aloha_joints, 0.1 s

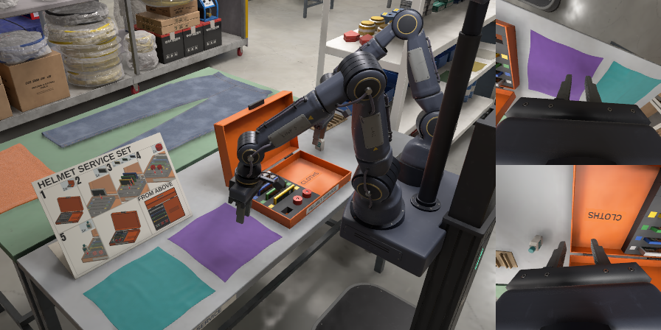R joints -26 33 -7 110 -25 41 28, 432 -88 135, 10 2 -99, -17 99 0, 48. L joints 12 4 -35 110 -11 47 -27, 300 484 181, 10 3 -99, -24 97 0, 25. Torso joints 549. Base. Camera -356 1205 976, 56 -63 -54, -75 -66 0
[0.208, 0.076, -0.606, 1.925, -0.193, 0.821, -0.467, 0.23, -0.448, 0.575, -0.125, 1.921, -0.428, 0.709, 0.488, 0.43, 0.549, 0.000, 0.000, 0.000]

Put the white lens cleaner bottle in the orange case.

[0.208, 0.075, -0.606, 1.925, -0.194, 0.820, -0.466, 0.23, -0.366, 0.549, -0.167, 1.881, -0.416, 0.733, 0.459, 0.46, 0.549, 0.000, 0.000, 0.000]
